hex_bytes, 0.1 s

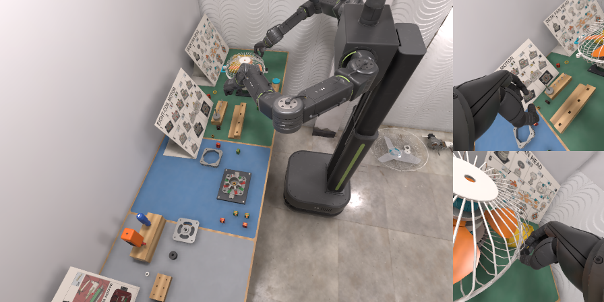R 109 950 1345, -3 100 6, -67 -6 74, 8, tips 12 27 104, 20 47 105, 5 48 105, -8 36 47, -18 35 43. L -42 816 889, 6 99 13, 89 0 -46, 12, tips 14 -22 90, 15 -56 92, 5 -37 62, -8 -34 55, -18 -34 49. Base. Camera 1127, -8 82 57, 100 9 0

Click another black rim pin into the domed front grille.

7FF8057DC800800800FE8800800800800800800800800800800800800800800800800800800800800800DBD800800800800800800800800800800800800800800800800800800
